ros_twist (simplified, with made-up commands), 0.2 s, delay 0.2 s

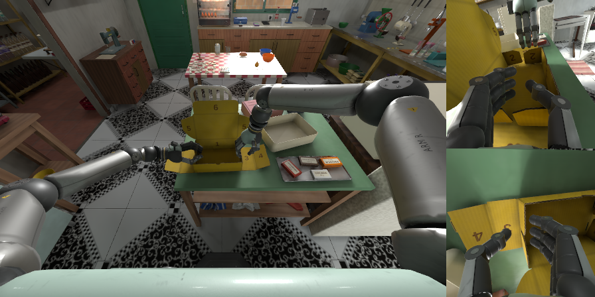R 603 -107 93, -3 17 -98, -4 98 17, 31, tips 0 -26 145, 23 23 146, 0 24 147, -23 24 147. L 604 119 85, 18 -96 -20, -96 -13 -25, 16, tips 0 18 145, 23 -16 146, 0 -16 147, -23 -15 146. Base. Head 0 49. Camera 132 1 660, 66 0 -75, 0 -100 0

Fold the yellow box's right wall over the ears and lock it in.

right_twist: {linear: {x: 0.058, y: -0.199, z: -0.005}, angular: {x: 0.22, y: -0.27, z: -0.46}}
right_gripper: {position: 0.033}
right_thumb: {thumb_x: 0.000, thumb_y: 0.000, thumb_z: 0.000}
right_index: {index_x: 0.000, index_y: 0.000, index_z: 0.000}
right_middle: {middle_x: 0.000, middle_y: 0.000, middle_z: 0.000}
right_ring: {ring_x: 0.000, ring_y: 0.000, ring_z: 0.000}
left_twist: {linear: {x: 0.000, y: -0.003, z: 0.000}, angular: {x: 0.00, y: 0.00, z: 0.00}}
left_gripper: {position: 0.017}
left_thumb: {thumb_x: 0.000, thumb_y: 0.000, thumb_z: 0.000}
left_index: {index_x: 0.000, index_y: 0.000, index_z: 0.000}
left_middle: {middle_x: 0.000, middle_y: 0.000, middle_z: 0.000}
left_ring: {ring_x: 0.000, ring_y: 0.000, ring_z: 0.000}
cmd_vel: {linear: {x: 0.000, y: 0.000}, angular: {z: 0.00}}
head: {pan: 0.00, tilt: 0.00}
